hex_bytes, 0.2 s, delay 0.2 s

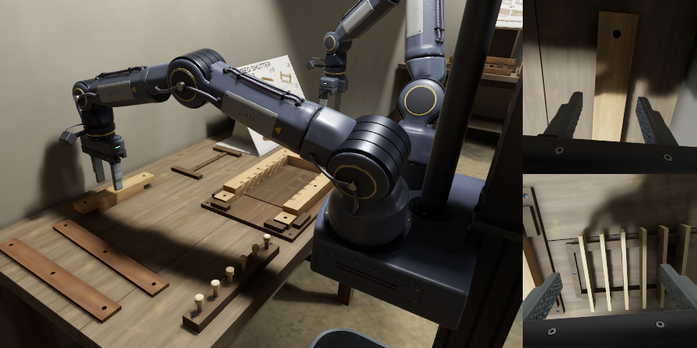R 235 373 1221, 0 100 0, 55 0 84, 110. L -375 456 861, 0 100 0, -83 0 56, 60. Base. Camera 1338, 1 44 90, 100 -2 0

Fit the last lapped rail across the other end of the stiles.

8008008008008008000007C67FA8A5800800800750800800800
